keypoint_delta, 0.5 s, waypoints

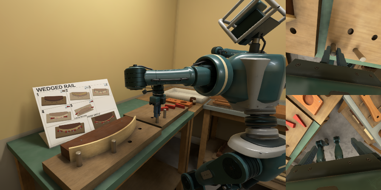R 512 186 1117, 0 100 0, 94 0 34, 110. L 92 356 870, -1 100 0, 59 0 81, 20. Base. Camera 437, 1 26 97, 100 -2 0

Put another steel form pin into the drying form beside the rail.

R500500500 L500482500489501484511501516 B500500500
